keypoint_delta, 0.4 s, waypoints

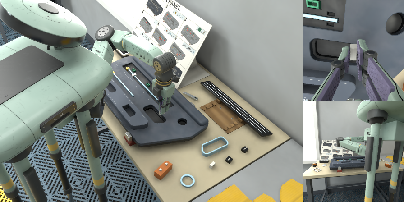R 52 980 982, 0 100 0, 66 0 -75, 11. Base. Camera 1903, 0 69 72, 100 0 0

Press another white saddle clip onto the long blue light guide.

R459500628508499494490500508 B500500500
